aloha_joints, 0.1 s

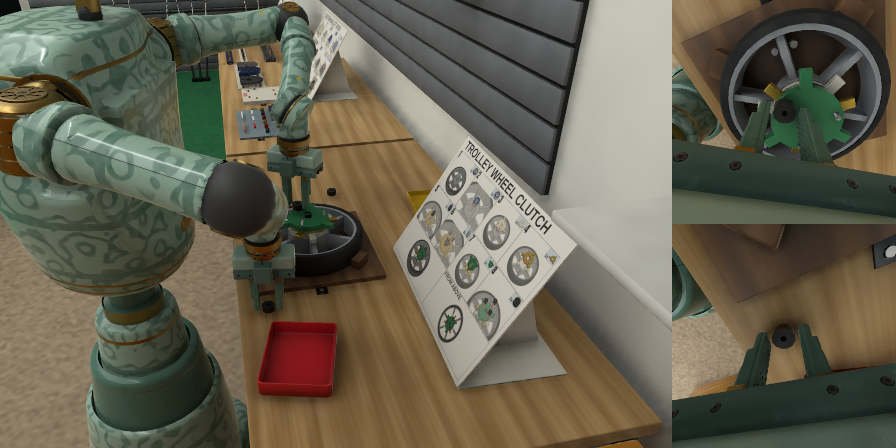R joints 89 22 -124 117 -133 71 -12, 315 -89 9, 0 0 -100, 100 9 0, 32. L joints 101 37 -118 125 102 -80 3, 348 147 105, 0 0 -100, 95 -31 0, 30. Torso joints 387. Base. Camera 501 -909 679, -5 86 -51, 100 6 -1
[1.763, 0.651, -2.062, 2.186, 1.783, -1.391, 0.061, 0.27, 1.553, 0.383, -2.172, 2.042, -2.328, 1.244, -0.210, 0.29, 0.387, 0.000, 0.000, 0.000]

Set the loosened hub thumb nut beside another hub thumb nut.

[1.733, 0.661, -2.029, 2.185, 1.784, -1.425, -0.378, 0.27, 1.553, 0.383, -2.172, 2.042, -2.328, 1.244, -0.210, 0.29, 0.387, 0.000, 0.000, 0.000]
